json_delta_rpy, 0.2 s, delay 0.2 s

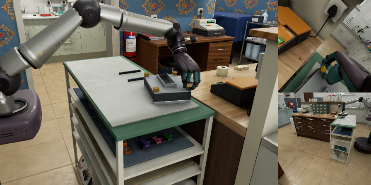R 730 -62 940, 0 0 -100, 21 -98 0, 13, tips 8 32 123, 25 61 125, 6 61 124, -10 41 57, -22 41 51. Base. Camera 218 -825 1294, 33 86 -40, 93 -35 2

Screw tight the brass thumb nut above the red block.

{"arm": {"position": {"x": 0.2, "y": -0.7, "z": 0.9}, "rotation": {"roll": 0.3, "pitch": 0.3, "yaw": -7.1}, "grip": 0.00, "thumb": {"thumb_x": 1.8, "thumb_y": 0.9, "thumb_z": -0.1}, "ring": {"ring_x": 0.2, "ring_y": 1.9, "ring_z": -1.0}}, "base": {"forward": -0.3, "left": -0.1, "turn_left": 0.0}}
